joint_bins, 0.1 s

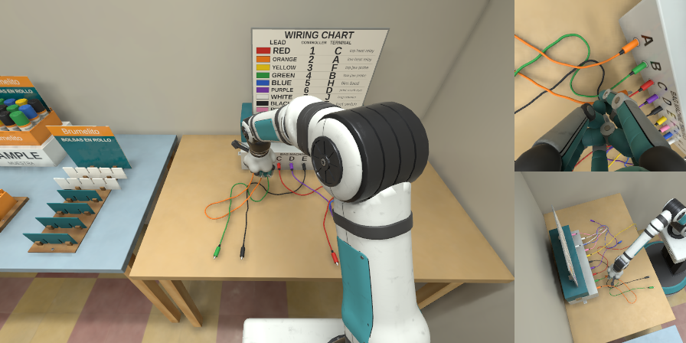R joints -20 25 99 -11 45 114, 624 172 936, 22 -6 -97, 4 -100 7, 16, tips 0 25 105, 12 -6 150, 5 11 150, 5 -9 126, 23 9 79. Torso joints 608. Base. Head 0 45. Camera 23 188 1557, 71 0 -71, 0 -100 0

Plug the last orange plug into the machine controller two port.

131 132 118 132 134 114 32 128 128 128 128 128 128 128 128 128 128 128 128 128 128 128 128 128 128 128 128 128
